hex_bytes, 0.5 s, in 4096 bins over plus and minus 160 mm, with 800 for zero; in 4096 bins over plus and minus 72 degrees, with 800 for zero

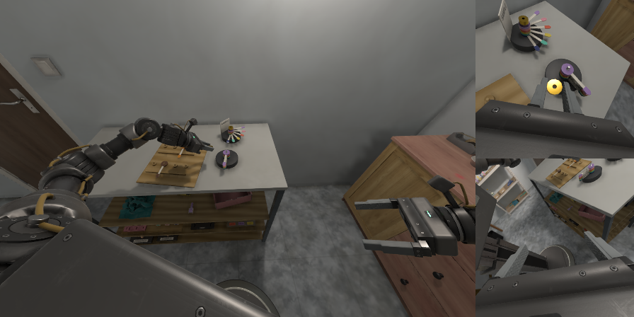R 307 383 156, -79 56 24, 43 24 87, 110. L -140 517 583, 61 67 42, 57 0 -82, 28. Camera 630, 0 72 70, 100 0 0

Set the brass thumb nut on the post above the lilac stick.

8008008008008008000009A1958A8677A80087DCB3
